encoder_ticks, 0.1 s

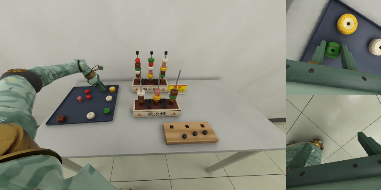R joints 19 63 -42 94 77 -72 44, 368 -434 598, 0 0 -100, 0 -100 0, 110. L joints 92 73 -95 56 -83 76 -87, 535 587 830, 30 -27 -91, -65 -76 1, 35. Torso joints 236. Base. Head 30 42. Camera 183 42 1277, 64 37 -67, 50 -87 0
2262,2770,1566,3115,2920,1233,2550,110,3091,2878,969,2686,1105,2918,1060,35,236,0,0,2048,2388,2525

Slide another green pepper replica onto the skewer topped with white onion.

2261,2770,1566,3115,2920,1233,2550,110,3099,2880,969,2689,1098,2926,1062,30,236,0,0,2048,2388,2525
